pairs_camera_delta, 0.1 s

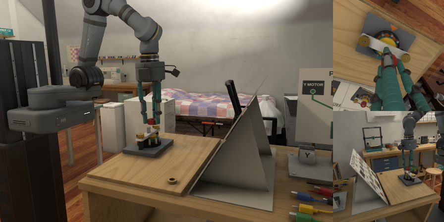R -49 28 897, 4 98 21, -70 -12 70, 37. Base. Camera 330, -2 -98 -20

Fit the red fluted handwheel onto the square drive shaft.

position x=-14 y=+6 z=-2 rotation rx=-0.2 ry=-1.3 rz=+0.6 grip=-3 | base forward=+0 left=+0 turn_left=+0.0
